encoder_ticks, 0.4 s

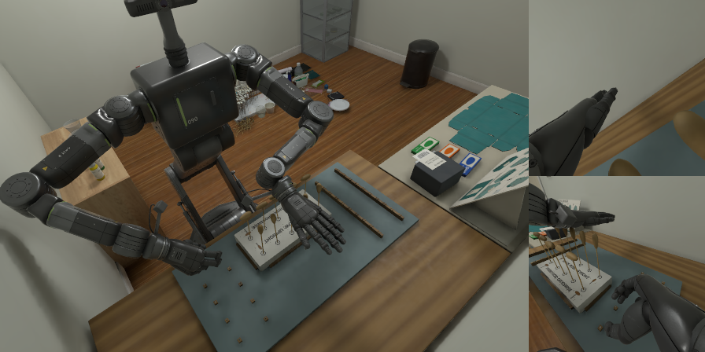R joints 72 74 -87 109 -71 33 -171, 428 -226 101, -19 54 -82, 94 34 0, 41, tips 15 19 125, 24 74 126, 7 75 126, -10 40 66, -21 39 59. L joints 67 16 -77 91 2 -75 77, 613 -3 142, 50 -1 -87, -87 0 -50, 29, tips 56 -104 74, 27 -143 97, 4 -153 102, -18 -145 97, -40 -123 85. Torso joints 304. Base. Camera 929 -308 878, -59 35 -72, 60 80 -10
2868,2888,1057,3284,1242,2424,106,41,15,19,125,24,74,126,7,75,126,-10,40,66,-21,39,59,2814,2230,1173,3086,2076,1195,2924,29,56,-104,74,27,-143,97,4,-153,102,-18,-145,97,-40,-123,85,304,0,0,2048

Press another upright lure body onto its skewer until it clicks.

2869,2889,1057,3285,1241,2425,107,40,15,19,125,24,74,126,7,75,126,-10,40,66,-21,39,59,2812,2234,1175,3101,2061,1187,2927,29,56,-104,75,27,-143,97,4,-153,102,-18,-145,98,-40,-123,86,304,0,0,2048
